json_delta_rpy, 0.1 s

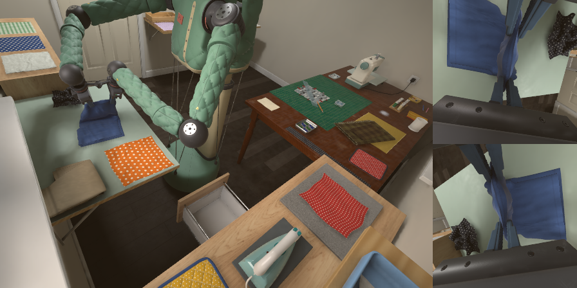R 676 -31 944, -23 -26 -94, 8 95 -29, 10. L 576 -20 944, 17 -31 -94, -13 -95 29, 8. Base. Camera 837 1038 1663, -53 -50 -69, -78 61 16

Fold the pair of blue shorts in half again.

{"right": {"position": {"x": 0.9, "y": 10.6, "z": -3.4}, "rotation": {"roll": -1.5, "pitch": 0.2, "yaw": 0.2}, "grip": 0.06}, "left": {"position": {"x": 1.2, "y": 10.9, "z": -3.7}, "rotation": {"roll": -1.6, "pitch": 0.1, "yaw": -0.2}, "grip": 0.05}}
